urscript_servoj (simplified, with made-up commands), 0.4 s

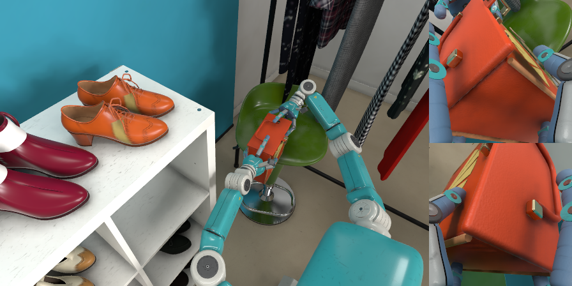R joints 68 75 -6 51 -52 110 -169, 555 -462 54, 12 89 -44, 99 -8 10, 88, tips 0 -53 124, 75 0 122, 0 48 124, -79 0 120. L joints 114 9 -70 62 -70 22 -111, 524 -309 44, 9 -95 -29, -100 -10 2, 98, tips 0 51 125, 84 0 118, 0 -60 125, -84 0 118. Torso joints 88. Camera 237 348 898, 42 -52 -75, -79 -62 -1
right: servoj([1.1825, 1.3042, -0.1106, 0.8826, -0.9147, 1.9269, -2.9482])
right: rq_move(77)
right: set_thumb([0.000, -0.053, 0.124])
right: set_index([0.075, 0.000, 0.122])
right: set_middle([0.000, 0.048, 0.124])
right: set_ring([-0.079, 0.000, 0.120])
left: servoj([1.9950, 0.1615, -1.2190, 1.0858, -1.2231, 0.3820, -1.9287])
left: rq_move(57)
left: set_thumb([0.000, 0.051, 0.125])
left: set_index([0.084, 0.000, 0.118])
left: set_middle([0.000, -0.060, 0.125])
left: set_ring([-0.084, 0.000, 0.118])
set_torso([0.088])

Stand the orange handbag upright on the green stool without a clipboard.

right: servoj([1.1957, 1.3040, -0.1150, 0.8666, -0.9154, 1.9377, -2.9403])
right: rq_move(107)
right: set_thumb([0.000, -0.024, 0.119])
right: set_middle([0.000, 0.010, 0.113])
right: set_ring([-0.075, 0.000, 0.121])
left: servoj([2.0017, 0.1600, -1.2122, 1.0797, -1.2155, 0.3974, -1.9285])
left: rq_move(52)
left: set_thumb([0.000, 0.053, 0.125])
left: set_index([0.085, 0.000, 0.118])
left: set_middle([0.000, -0.062, 0.125])
